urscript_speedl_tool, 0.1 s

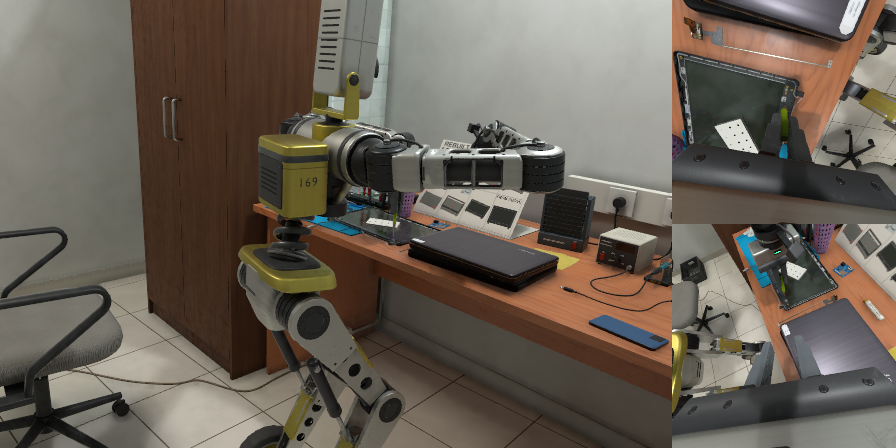R 324 322 1482, -35 71 61, 87 0 49, 30. L 207 461 1713, -2 100 2, -74 0 -67, 10. Base. Camera 1320, 1 29 96, 100 -4 0

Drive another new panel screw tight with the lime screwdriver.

speedl(in_tool([0.000, 0.000, 0.000, 0.00, 0.00, 0.00]), a=5) # right
rq_move(186) # right
speedl(in_tool([0.000, 0.000, 0.000, -0.03, -0.03, 2.18]), a=5) # left
rq_move(255) # left
set_base([0.000, 0.000, 0.00])
